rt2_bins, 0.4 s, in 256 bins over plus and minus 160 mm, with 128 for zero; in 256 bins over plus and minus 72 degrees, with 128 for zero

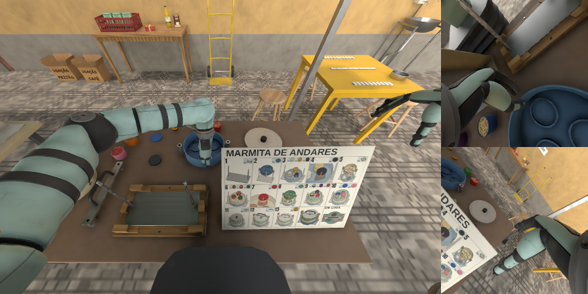R 400 -409 337, -1 0 -100, 99 17 -1, 81, tips 13 -10 103, 18 89 104, 3 90 105. L 494 62 78, 29 5 -96, 95 15 29, 17, tips 13 -25 104, 18 -54 105, 4 -55 105. Base. Head 0 43. Camera 145 -2 574, 63 0 -78, 0 -100 0

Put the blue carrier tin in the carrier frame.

0 128 128 128 128 128 128 0 128 128 128 128 128 128 128 128 128 128 128 124 128 127 128 192 128 128 128 128 128 128 128 128 128 128 128 128 128 128
